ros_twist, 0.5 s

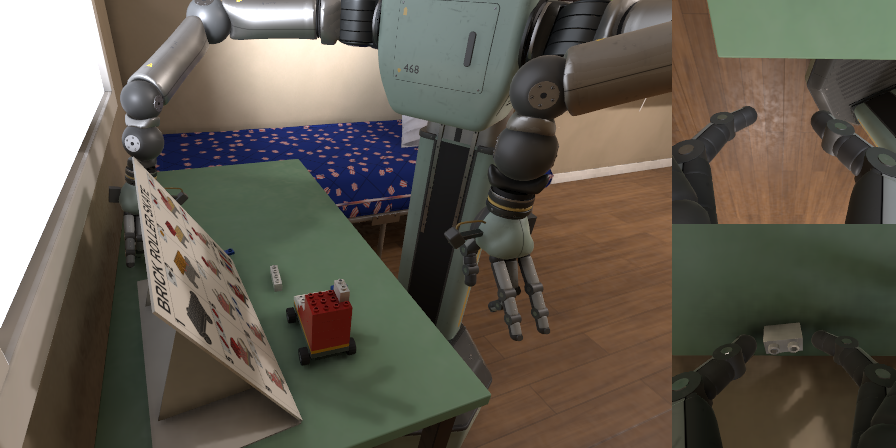R 603 -430 25, 23 -5 -97, 37 93 4, 45, tips 0 -32 144, 23 103 129, 0 31 147, -23 103 129. L 380 251 130, -1 0 -100, -56 -83 0, 44, tips 0 32 145, 23 -103 129, 0 -30 147, -23 -103 129. Base. Camera 927 355 530, -70 -51 -50, -62 79 5

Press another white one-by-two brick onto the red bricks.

right_twist: {linear: {x: 0.000, y: 0.000, z: -0.001}, angular: {x: 0.00, y: 0.00, z: 0.00}}
right_gripper: {position: 0.034}
right_thumb: {thumb_x: 0.000, thumb_y: 0.013, thumb_z: 0.000}
right_index: {index_x: 0.000, index_y: 0.000, index_z: 0.000}
right_middle: {middle_x: 0.000, middle_y: -0.015, middle_z: 0.000}
right_ring: {ring_x: 0.000, ring_y: 0.000, ring_z: 0.000}
left_twist: {linear: {x: 0.000, y: 0.000, z: 0.000}, angular: {x: 0.00, y: 0.00, z: 0.00}}
left_gripper: {position: 0.044}
left_thumb: {thumb_x: 0.000, thumb_y: 0.000, thumb_z: 0.000}
left_index: {index_x: 0.000, index_y: 0.000, index_z: 0.000}
left_middle: {middle_x: 0.000, middle_y: 0.000, middle_z: 0.000}
left_ring: {ring_x: 0.000, ring_y: 0.000, ring_z: 0.000}
cmd_vel: {linear: {x: 0.000, y: 0.000}, angular: {z: 0.000}}
